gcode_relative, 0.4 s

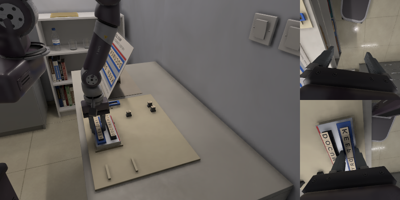R 102 -356 865, -1 0 -100, -27 96 0, 31. L 350 -15 1031, 0 0 -100, 0 100 0, 94. Base. Camera -559 -495 1381, 86 -8 -51, -9 -100 2

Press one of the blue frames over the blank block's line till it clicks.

T1 G91 G1 X0.3 Y-1.0 Z8.3 A-0.1 B-0.1 C0.0 S45.8
T2 G91 G1 X0.3 Y-1.2 Z-0.2
